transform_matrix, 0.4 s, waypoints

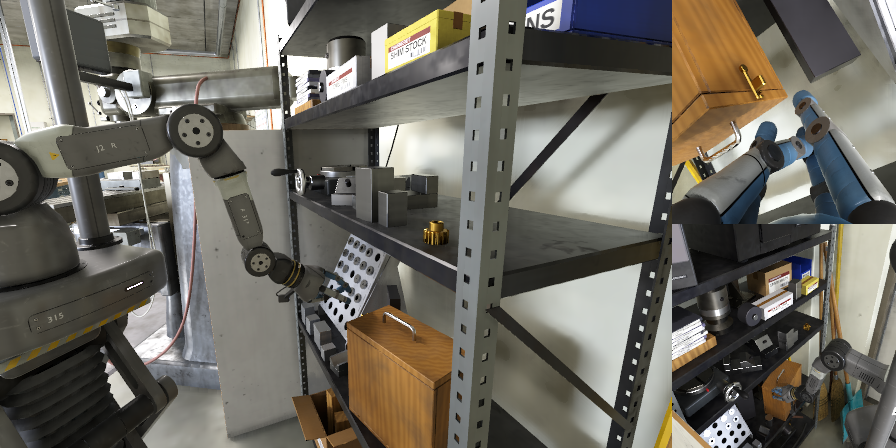R 377 418 806, 55 60 -58, 26 54 80, 0, tips 0 20 112, 19 0 131, 0 24 130, -17 0 131. Camera 670 -236 1157, -40 89 -23, 91 41 -3
matrix: -0.791 0.261 0.553 0.377 0.595 0.536 0.599 0.418 -0.140 0.803 -0.580 0.806; gripper: 0.000; thumb: 0.000 0.020 0.112; index: 0.019 0.000 0.131; middle: 0.000 0.024 0.130; ring: -0.017 0.000 0.131

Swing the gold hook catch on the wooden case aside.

matrix: -0.791 0.262 0.552 0.393 0.595 0.536 0.599 0.439 -0.140 0.803 -0.580 0.788; thumb: 0.000 0.023 0.110; middle: 0.000 0.020 0.130
